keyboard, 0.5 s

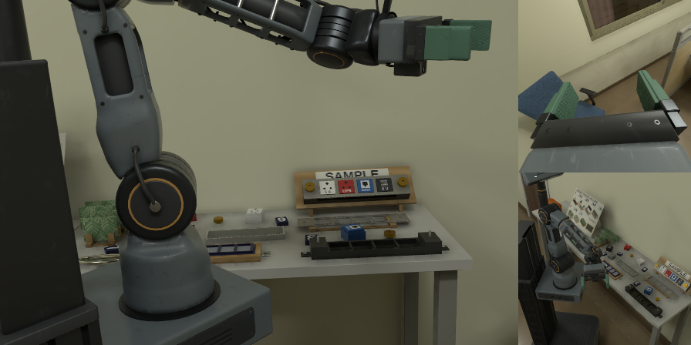R 265 8 663, 82 7 -57, -57 7 -82, 94. Base. Camera 458, -2 24 97, 100 6 0

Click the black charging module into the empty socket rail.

> a50 f32 w50 i2 q2 j11 x5
